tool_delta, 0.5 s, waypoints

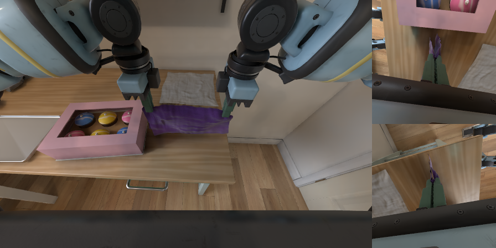R 115 259 247, -1 100 0, -8 0 -100, 2. L -109 259 265, 1 100 0, 6 0 100, 2. Base. Head 0 52. Camera 401, 0 79 62, 100 0 0

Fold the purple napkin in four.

R500500501500500500498 L500500500500500500498 B500500500 E500500
